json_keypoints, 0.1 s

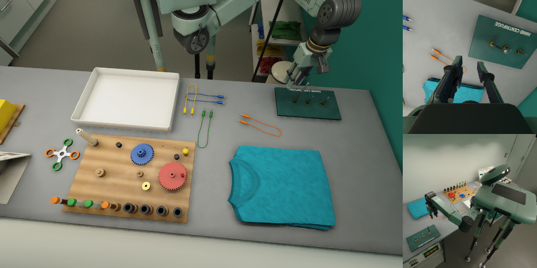R 534 300 192, 0 1 -100, 17 99 1, 32. Base. Camera 875 -183 720, -42 14 -90, 33 95 0
{"arm": {"points": [534.6, 299.4, 311.7, 530.0, 275.1, 191.5, 538.5, 325.9, 191.9]}, "base": [0.0, 0.0, 0.000]}

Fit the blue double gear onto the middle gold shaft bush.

{"arm": {"points": [536.9, 230.8, 310.7, 532.5, 205.5, 190.7, 541.4, 256.3, 190.7]}, "base": [0.1, 0.1, 0.000]}
